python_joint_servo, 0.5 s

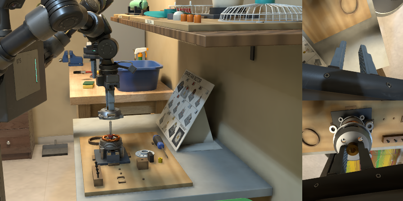R joints 124 8 -110 106 -67 28 -20, 468 -57 212, 0 0 -100, 47 -89 0, 23. L joints 136 31 -100 135 -71 37 -91, 360 184 281, 0 -1 -100, -95 31 0, 27. Torso joints 681. Base. Camera 822 -1457 558, -14 96 -22, 99 14 -1
right.servo_j([2.160, 0.140, -1.912, 1.851, -1.163, 0.489, -0.343])
right.gripper.move(0.023)
left.servo_j([2.369, 0.541, -1.742, 2.356, -1.231, 0.649, -1.587])
left.gripper.move(0.027)
torso.move(0.681)
base.move(0.000, 0.000, 0.000)

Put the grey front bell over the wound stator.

right.servo_j([2.138, 0.137, -1.914, 1.859, -1.153, 0.463, -0.330])
right.gripper.move(0.010)
left.servo_j([2.369, 0.539, -1.743, 2.354, -1.232, 0.650, -1.588])
